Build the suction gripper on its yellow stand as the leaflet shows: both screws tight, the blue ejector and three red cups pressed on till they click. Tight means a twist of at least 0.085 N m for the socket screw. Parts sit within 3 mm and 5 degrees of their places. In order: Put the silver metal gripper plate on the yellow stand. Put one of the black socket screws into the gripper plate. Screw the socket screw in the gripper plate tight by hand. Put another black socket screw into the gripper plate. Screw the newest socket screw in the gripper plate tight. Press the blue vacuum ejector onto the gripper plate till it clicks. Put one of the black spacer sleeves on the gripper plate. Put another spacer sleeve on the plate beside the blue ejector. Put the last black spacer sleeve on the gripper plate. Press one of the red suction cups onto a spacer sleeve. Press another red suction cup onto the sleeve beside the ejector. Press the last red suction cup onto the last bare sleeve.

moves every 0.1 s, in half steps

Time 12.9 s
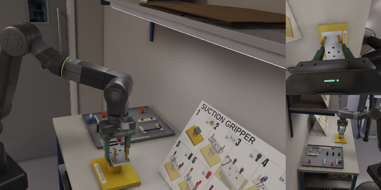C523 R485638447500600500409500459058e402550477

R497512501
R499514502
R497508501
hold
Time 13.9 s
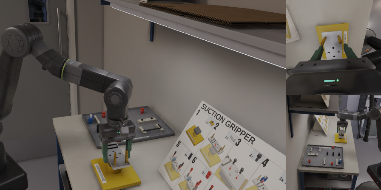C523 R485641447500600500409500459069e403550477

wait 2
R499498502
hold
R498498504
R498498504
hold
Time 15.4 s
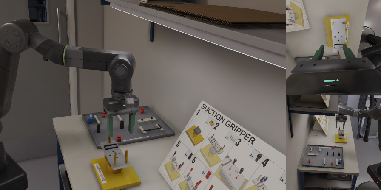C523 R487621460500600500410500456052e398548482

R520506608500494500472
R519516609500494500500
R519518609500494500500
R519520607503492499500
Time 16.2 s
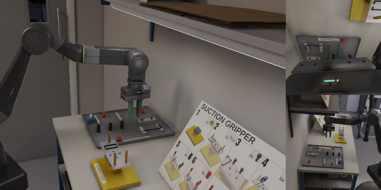C523 R497630507500600499415499448024e406554501

R518526604501494498500
R518528604502492501500
R519528602502492501500
R517528597501494498500
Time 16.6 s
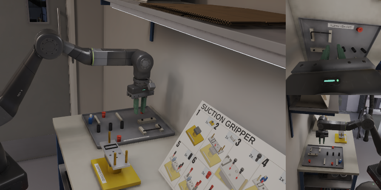C523 R502636530499600500418499443024e413561511

R515526587501494498500
R511526574
R509530557500496500500
R505534534
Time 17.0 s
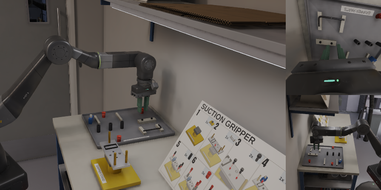C523 R506643546500600499420499440024e418568520

R501538516
R499524506
hold
hold
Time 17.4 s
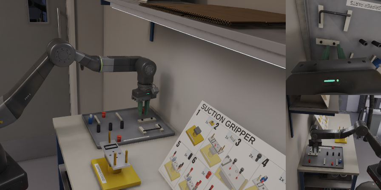C523 R506648549500600499420499440024e419570522

hold
R496498498
hold
R496506498
R496520498501500498500
R497528496
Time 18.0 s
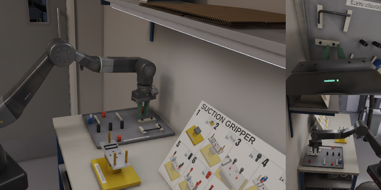C523 R506650548500600500420500440024e419570522

R496526498
R496520498
hold
hold
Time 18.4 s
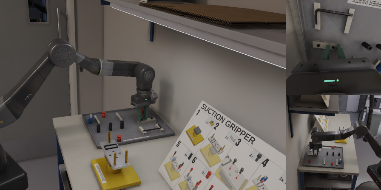C523 R506655548500600500420500440024e420571522

R497498501500500500476
hold
hold
hold
hold
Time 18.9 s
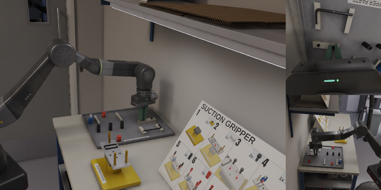C523 R506655548500600500420500440009e420571522

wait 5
R496498498
hold
hold
R498496499
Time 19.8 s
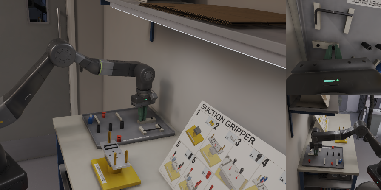C523 R505655548500600500420500440009e420571522

hold
R498494499
R498478499
R497456494
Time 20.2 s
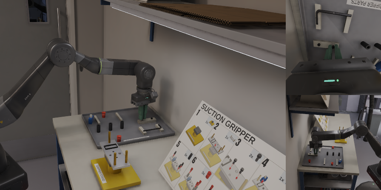C523 R506652548500600500420500440009e419570522

R491442470500496500500
R485442442500490500500
R482452418500486500500
R480464404500486500500
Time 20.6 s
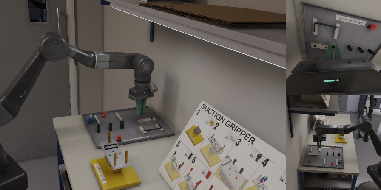C523 R503641534500600500425501434009e415563515

R478470400500486500500
R478472400500484500500
R478472400499484502500
R476474399499486502500
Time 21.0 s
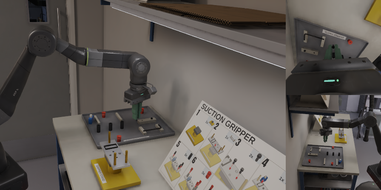C523 R498635512500600501433500426009e409556504

R477474398498486499500
R477474398498484499500
R479478399500484500500
R479480399500484500500
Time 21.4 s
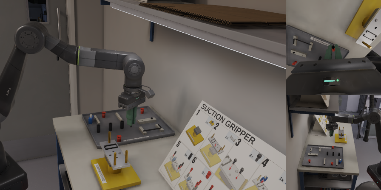C523 R494630489500600501442501418009e404551494

R477478398498484499500
R476480399497484501500
R476482399497486501500
R478484400500486500500
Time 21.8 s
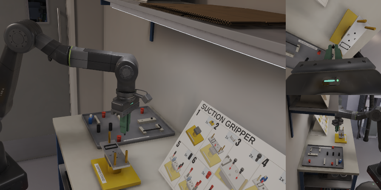C523 R489626467500600500452500412009e400549486

R480486408500486500500
R482490418498488499500
R483496433498490499500
R488504446500492500500
